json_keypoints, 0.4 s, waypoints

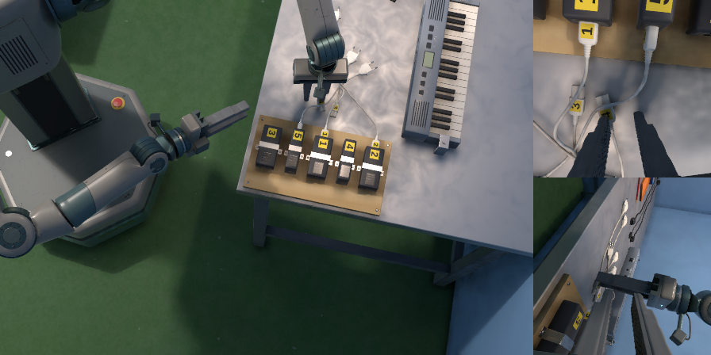R 387 453 913, -9 97 -22, -7 21 97, 24. L 403 656 826, 0 0 -100, -44 -90 0, 31. Camera 965 172 2430, -25 16 -95, 47 88 2
{"right": {"points": [398.5, 336.3, 939.7, 388.8, 448.1, 891.9, 385.9, 457.5, 934.8]}, "left": {"points": [403.3, 656.8, 946.3, 392.0, 633.5, 826.4, 414.5, 679.1, 826.2]}}

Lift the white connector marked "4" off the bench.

{"right": {"points": [398.8, 336.3, 939.5, 389.1, 448.1, 891.7, 386.2, 457.5, 934.6]}, "left": {"points": [400.2, 671.1, 946.6, 391.2, 646.9, 826.7, 408.8, 694.5, 826.6]}}
